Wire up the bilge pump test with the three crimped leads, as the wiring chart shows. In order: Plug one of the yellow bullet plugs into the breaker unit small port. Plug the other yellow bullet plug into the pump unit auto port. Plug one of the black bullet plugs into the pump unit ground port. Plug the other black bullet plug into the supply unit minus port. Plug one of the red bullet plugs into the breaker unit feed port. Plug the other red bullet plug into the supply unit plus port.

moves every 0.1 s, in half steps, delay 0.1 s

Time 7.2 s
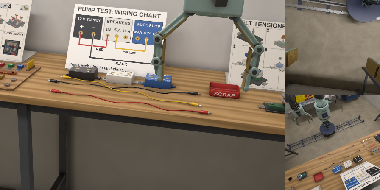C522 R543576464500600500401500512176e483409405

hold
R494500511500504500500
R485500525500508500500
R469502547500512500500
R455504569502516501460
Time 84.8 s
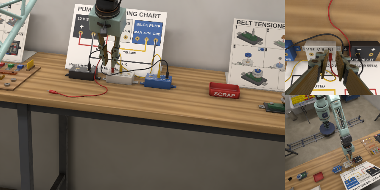C522 R476619638500590543404488527023e461480502

R475472462481524530500
R472478463481524530513
R469482460482524528500
R471484461484524528500
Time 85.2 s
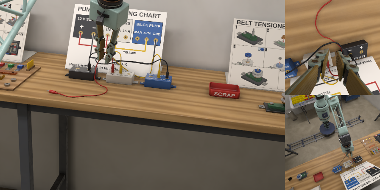C522 R471613630489593534415474545023e463477499

R469488462483524530500
R467492461483524530500
R465496461483524530500
R463498460483524530500
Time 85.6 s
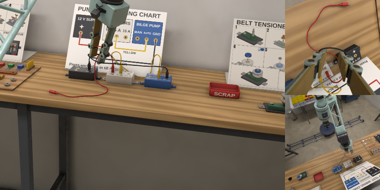C522 R465611623477593528430464562036e466474497

R455502459481524531500
R443504455480526533500
R434506452480528535500
R428510450479530537500
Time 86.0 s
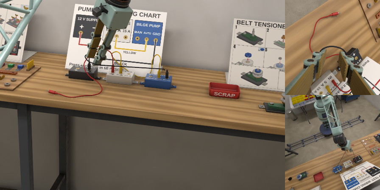C522 R464611617466591525448460575037e470474496

R418514449476530540500
R497494503502496494500 B500500500
hold
hold
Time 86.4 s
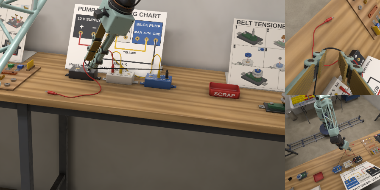C522 R467611617466590527448458574036e471473495

hold
hold
R478496490495506509500
R479502493
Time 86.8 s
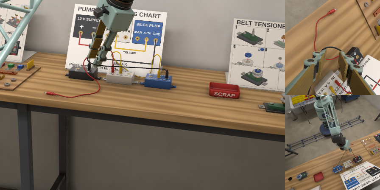C522 R466611617467590527449459576036e471473495

R482500492
R484500492
R483502494
R483502494
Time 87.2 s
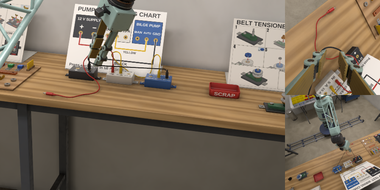C522 R466611617466590526450459576036e471474496

R485502495
hold
R487502495
hold
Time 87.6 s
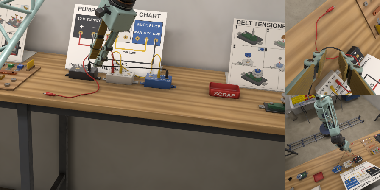C522 R466611617466590526450459576036e472474496

hold
R485500495
hold
hold
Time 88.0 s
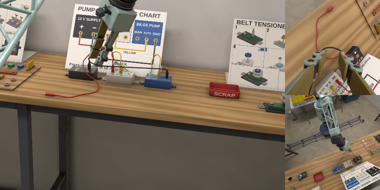C522 R467611617465590526450459576036e472475496

R494500500500506500500
R504500506506510494500
R516500514513514487500
R526498522517516482500
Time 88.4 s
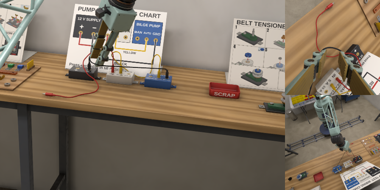C522 R468611618470590530451458577036e470472495

R535498527518516477500
R540498526519516475500
R537498523518514477500
R529496520515512482500
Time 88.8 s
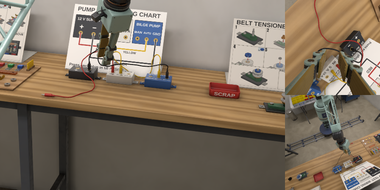C522 R475611623486589544453455576035e467467492

R517498512508508488500
R506500506504504493500
R502500501
hold
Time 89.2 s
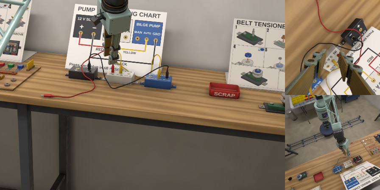C522 R478611625494587549453454575035e465465492

hold
R495498490493502508500
R488494479488502517500
R477490463481504525500
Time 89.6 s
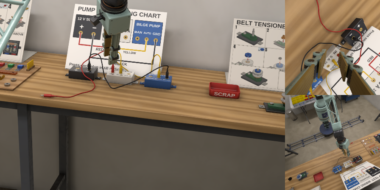C522 R478610624492588547456454577035e466465491

R464488450477504530500
R453492446476504534500
R448496448476502534500
R441502450476502534500
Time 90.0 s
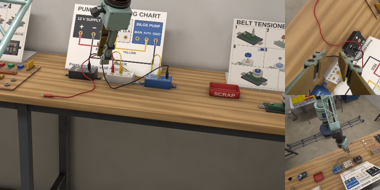C522 R470609614476590535468458585035e469465490

R436508451475502536500
R433514454475502536500
R433524460475502536500
R434530463474502538500
